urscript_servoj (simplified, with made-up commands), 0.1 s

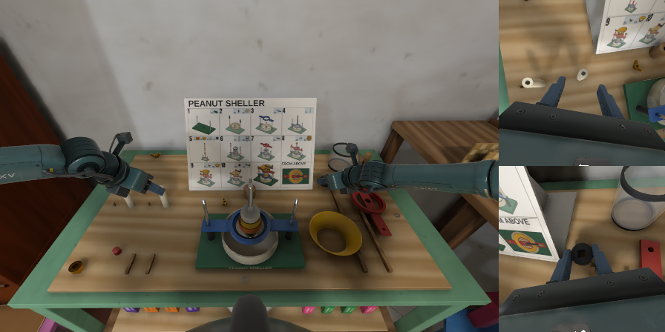R joints 87 42 -125 77 -129 14 55, 644 -261 44, 67 23 -71, 33 -95 0, 37. L joints 103 60 -122 105 -106 41 32, 531 276 122, 47 -18 -87, -36 -93 0, 60. Torso joints 372. Base. Head 0 40. Camera 114 0 550, 77 0 -64, 0 -100 0
right: servoj([1.5249, 0.7411, -2.1749, 1.3489, -2.2428, 0.2463, 0.9518])
right: rq_move(168)
left: servoj([1.7917, 1.0489, -2.1317, 1.8375, -1.8488, 0.7186, 0.5588])
left: rq_move(115)
set_torso([0.372])
set_base([0.000, 0.000, 0.0000])
set_head([0.0008, 0.6984])

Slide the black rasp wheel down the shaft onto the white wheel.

right: servoj([1.5699, 0.8017, -2.1197, 1.4853, -2.2803, 0.3649, 0.9810])
right: rq_move(174)
left: servoj([1.7919, 1.0496, -2.1320, 1.8384, -1.8493, 0.7188, 0.5593])
set_head([0.0023, 0.6994])
